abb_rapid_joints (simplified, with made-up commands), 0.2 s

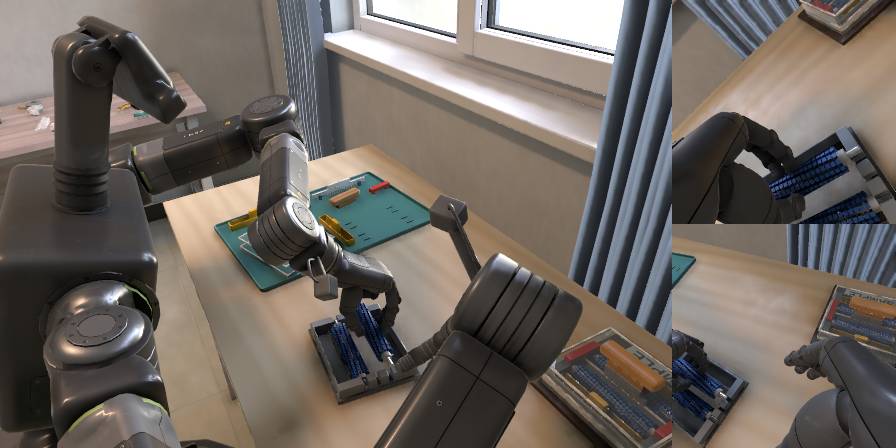R joints 101 87 -60 108 -62 80 -147, 445 -330 165, -32 54 -78, 95 15 -28, 96, tips 15 -12 123, 21 106 124, 4 106 125, -13 107 122, -28 104 102. L joints 118 -7 -92 104 63 -96 106, 441 -146 55, 0 1 -100, -100 6 0, 20, tips 16 -29 124, 24 -63 126, 7 -64 125, -10 -43 56, -22 -42 51. Torso joints 90. Base. Camera 199 -673 600, 30 79 -53, 91 -41 -9
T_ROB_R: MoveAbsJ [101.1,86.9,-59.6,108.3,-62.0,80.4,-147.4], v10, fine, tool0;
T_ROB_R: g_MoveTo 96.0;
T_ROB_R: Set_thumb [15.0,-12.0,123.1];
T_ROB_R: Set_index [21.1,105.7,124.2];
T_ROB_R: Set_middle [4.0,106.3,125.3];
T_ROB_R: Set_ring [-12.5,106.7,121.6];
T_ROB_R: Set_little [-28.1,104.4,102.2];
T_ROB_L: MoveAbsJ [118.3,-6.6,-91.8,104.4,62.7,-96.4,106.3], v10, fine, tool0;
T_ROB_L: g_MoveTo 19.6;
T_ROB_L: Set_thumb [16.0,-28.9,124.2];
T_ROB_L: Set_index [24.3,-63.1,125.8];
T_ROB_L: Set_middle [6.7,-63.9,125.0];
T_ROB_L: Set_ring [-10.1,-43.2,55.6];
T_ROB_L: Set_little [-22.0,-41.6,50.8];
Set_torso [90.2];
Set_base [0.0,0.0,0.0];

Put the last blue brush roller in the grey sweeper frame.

T_ROB_L: MoveAbsJ [117.7,-5.4,-92.0,105.7,61.5,-95.2,106.8], v30, fine, tool0;
T_ROB_L: g_MoveTo 5.0;
T_ROB_L: Set_thumb [18.0,-43.0,120.2];
T_ROB_L: Set_index [22.8,-55.9,123.7];
T_ROB_L: Set_middle [6.3,-59.1,122.6];
T_ROB_L: Set_ring [-10.2,-43.5,55.5];
T_ROB_L: Set_little [-21.6,-41.6,50.7];
Set_base [0.0,-0.1,0.0];
